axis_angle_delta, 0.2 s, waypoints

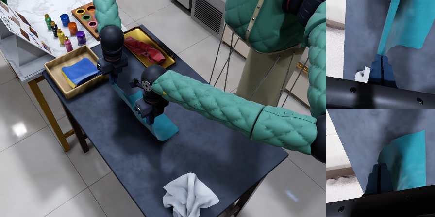R 753 -74 187, 13 1 -99, -98 -12 -13, 2. L 724 178 202, 13 2 -99, -98 -12 -13, 1. Base. Camera 992 712 1104, -30 -50 -81, -86 51 0

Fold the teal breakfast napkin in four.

right position: 2.3 0.2 -1.9; rotation: 0.27 -0.96 0.00 2.0; gripper: 0.6
left position: 2.2 0.2 -1.9; rotation: 0.16 -0.99 -0.04 1.9; gripper: 0.0
base: 0.0 0.0 0.0
